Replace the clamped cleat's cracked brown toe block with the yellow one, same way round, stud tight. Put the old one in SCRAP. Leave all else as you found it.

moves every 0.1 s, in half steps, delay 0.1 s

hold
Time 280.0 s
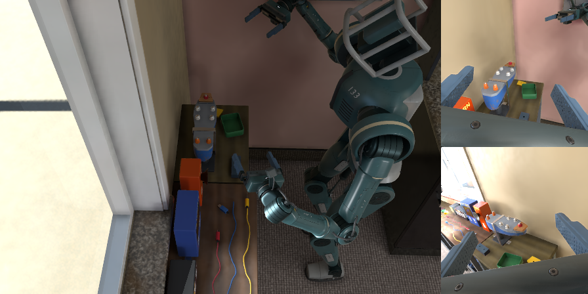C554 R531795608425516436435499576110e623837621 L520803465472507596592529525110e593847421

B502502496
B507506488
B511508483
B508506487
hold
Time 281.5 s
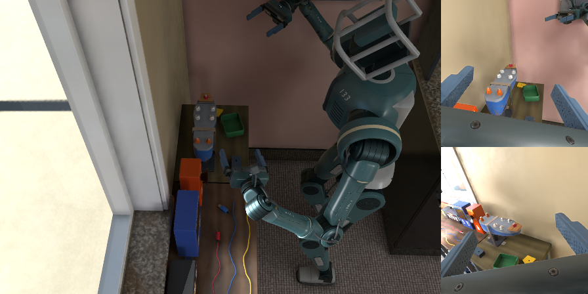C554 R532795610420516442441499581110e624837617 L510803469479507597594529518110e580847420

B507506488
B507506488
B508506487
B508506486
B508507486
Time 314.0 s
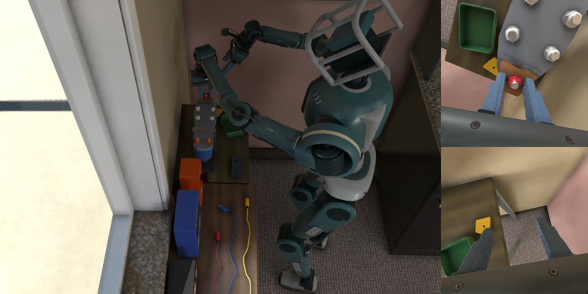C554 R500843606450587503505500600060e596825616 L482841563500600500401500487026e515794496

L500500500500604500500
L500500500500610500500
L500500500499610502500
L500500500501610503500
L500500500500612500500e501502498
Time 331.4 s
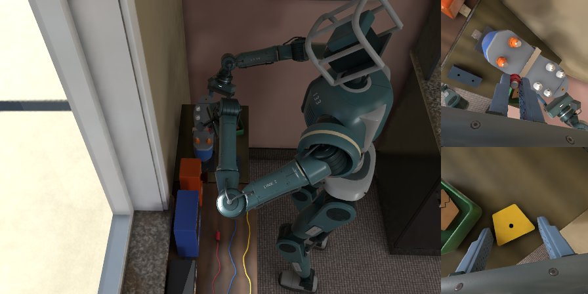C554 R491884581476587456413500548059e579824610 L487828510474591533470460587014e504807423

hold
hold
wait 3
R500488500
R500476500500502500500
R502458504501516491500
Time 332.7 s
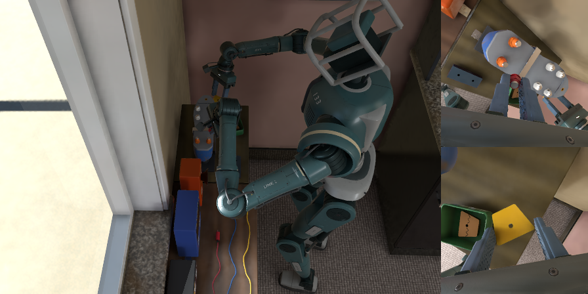C554 R495866584482594473448515584055e579818614 L487828510474591533470460587014e504807423

R515438510515592469500
R508440503516594475500
R500446496520594480500
R495450490524594485500e445476474
R488456478525592490500e439452477
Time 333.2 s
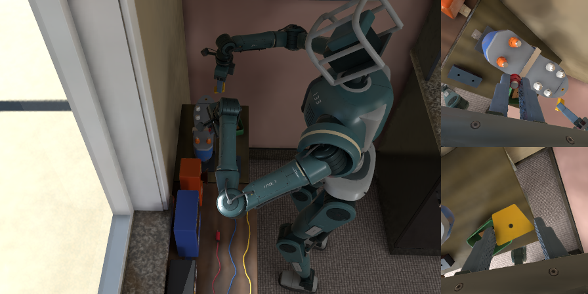C554 R497850585494600501534501594055e570812613 L487828510474591533470460587014e504807423

R479462470527592496500e431424477
R472466463528594501500e426414464
R465468454531594508500e423412446
R461472449533590512500e425410428
R461476449535586516500e430416410
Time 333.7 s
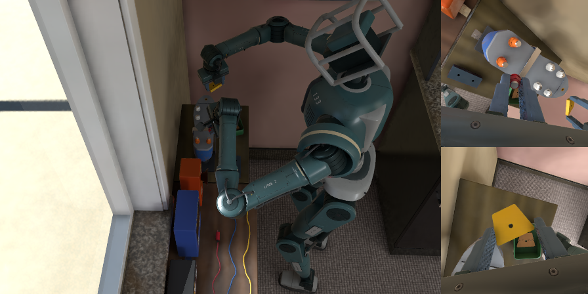C554 R490840575506596529593484533055e551793603 L487828510474591533470460587014e504807423

R468482458533578519500e443434411
R476492470528564520500e463460424 Le500500500
R485504486519542515500e478488450
R494508494512524510500
R501508498506512506500
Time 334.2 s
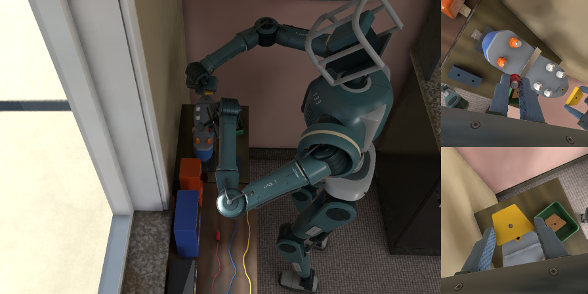C554 R483837567514587547597498474055e538778583 L487828510474591533470460587014e504807423

R500504500
hold
hold
R500506493
R500510486
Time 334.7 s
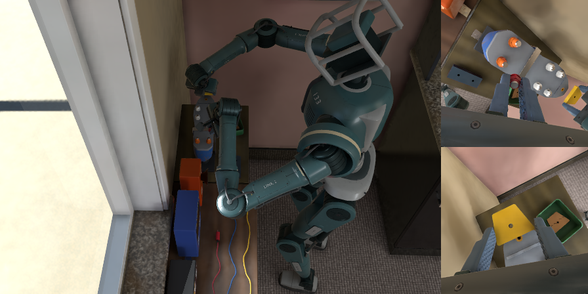C554 R483838567514587548596500471055e537779582 L487828510474591533470460587014e504807423

R499514480
R500516478
R501516484
R501512491
R499510497
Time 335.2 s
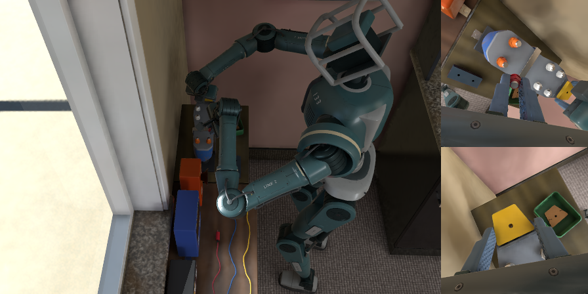C554 R483842562514587548596500471055e536781578 L487828510474591533470460587014e504807423

R498508499
R500506500
hold
hold
R500506500
R499508497
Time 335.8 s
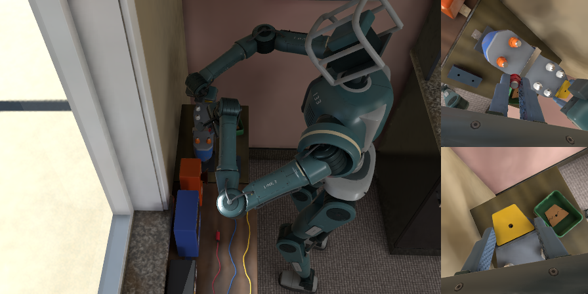C554 R483843562514587548596500471055e536782578 L487828510474591533470460587014e504807423

hold
hold
R498510499
R499514497
hold
hold
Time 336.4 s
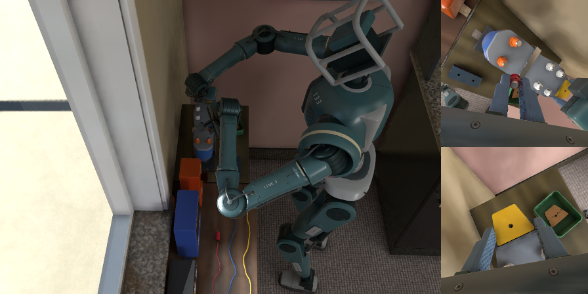C554 R483843562515586548596500471055e536782577 L488828510474591533470460587014e504807423

R499516497
R499518497
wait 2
R498512499
R498508499
R500504500
R500500500497500501512
hold
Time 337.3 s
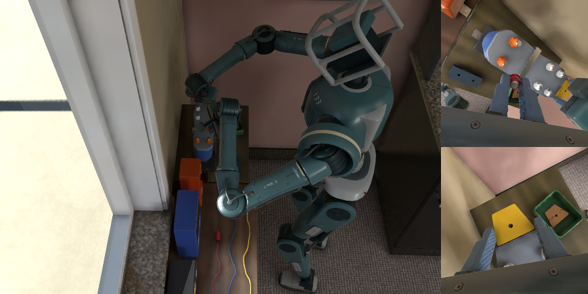C554 R483843562514586548596500471055e536782577 L488828510474591533470460587014e504807423

R501500498500500500500
hold
R500498500
R499488502
R502478501499500502500
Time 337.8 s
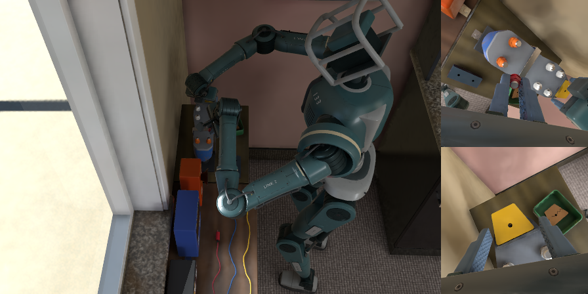C554 R483843562514586548596500471067e536782577 L487828510474591533470460587014e504807423

R512468496495498508500
R526468493490496515500
R540484493483496522500 L500502512500494496500
R551502490478494526500 L498502525501486491500
R555512488476494530500 L496504547500470486500
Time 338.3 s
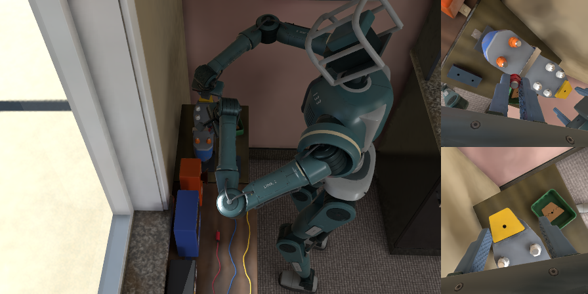C554 R488837561504591542596509473067e540778589 L487828511475591533468460586014e504807424

R556514486478494531500 L492506568500456478500
R554514487478494531500 L490508586498446473500
R554512487477494528500 L488508597495438471500
R555512485477494528500e563560557 L489508602494432472500
R555510485479494529500e571602548 L489508602495430475500
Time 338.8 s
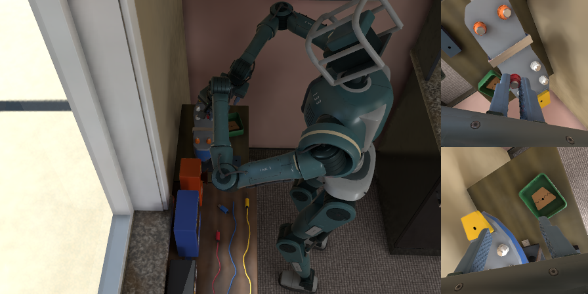C554 R502840557474594522592531475067e555781610 L485830530483596521428473564014e500807450

R547508490481494526500e573602535 L489508598494434477500
R539506492485496524500e566576526 L490506593491436480500
R528506494489496517500e550546518 L490508582491442485500
R517502496495498508500e528524511 L490510567491450487500
R508500498497498505500e517514504 L492514550494456491500
